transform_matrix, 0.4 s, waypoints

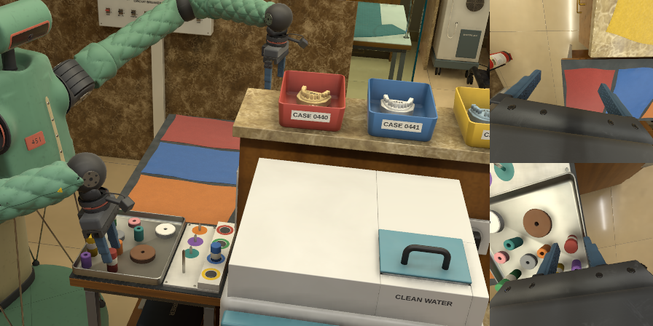R 634 -384 63, 21 5 -98, 24 -97 0, 46. L 699 501 184, 0 0 -100, 0 -100 0, 110. Base. Camera 1359 -1414 998, -32 81 -49, 92 39 4
right matrix: 0.950 0.235 0.205 0.634 0.230 -0.972 0.049 -0.384 0.211 0.001 -0.977 0.063; gripper: 0.046
left matrix: 1.000 -0.001 -0.002 0.699 -0.001 -1.000 0.001 0.501 -0.002 -0.001 -1.000 0.184; gripper: 0.110
base: 0.000 0.000 0.000

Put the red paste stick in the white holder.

right matrix: 0.951 0.235 0.201 0.634 0.231 -0.972 0.048 -0.384 0.206 0.000 -0.978 0.047
left matrix: 1.000 0.000 -0.001 0.699 0.000 -1.000 0.000 0.502 -0.001 0.000 -1.000 0.184
